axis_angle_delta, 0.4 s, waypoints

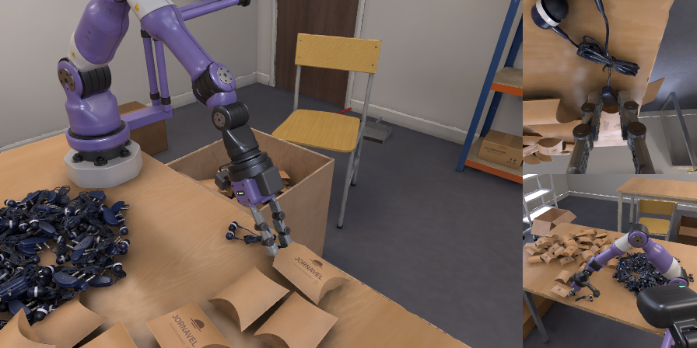R 436 58 775, 50 -2 -87, 4 100 0, 16. Camera 715 -288 1171, -58 63 -52, 73 68 1

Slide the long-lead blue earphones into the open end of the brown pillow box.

position: 0.0 0.0 -0.1; rotation: 0.01 0.02 1.00 0.5; gripper: 3.2
